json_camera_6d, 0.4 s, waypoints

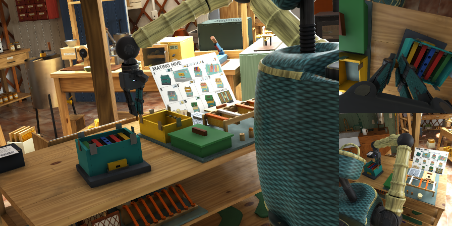R -125 -13 1687, 11 95 28, -88 22 -42, 11. Base. Camera 654, -10 -95 -28
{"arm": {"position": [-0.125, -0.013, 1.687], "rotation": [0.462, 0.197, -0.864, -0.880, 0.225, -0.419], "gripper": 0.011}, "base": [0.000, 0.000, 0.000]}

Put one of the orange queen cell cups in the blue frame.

{"arm": {"position": [-0.235, 0.020, 1.670], "rotation": [0.439, 0.213, -0.873, -0.893, 0.213, -0.397], "gripper": 0.008}, "base": [0.000, 0.000, 0.000]}
